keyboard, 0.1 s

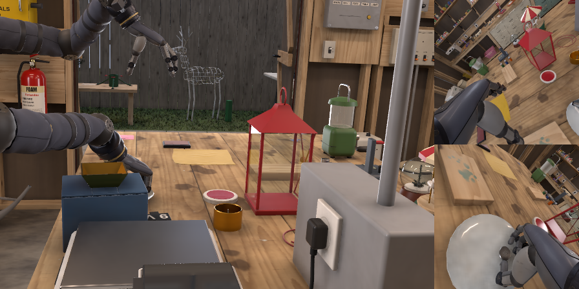R -192 420 1133, 0 100 0, 69 0 72, 23, tips 17 20 106, 17 73 108, 6 43 74, -10 40 66, -21 39 59. L -175 118 1333, 0 100 0, -99 0 -16, 96, tips 15 12 123, 21 -106 124, 4 -106 125, -13 -107 122, -28 -104 102. Camera 1224, 1 23 97, 100 -5 0

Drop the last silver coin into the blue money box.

R> f2
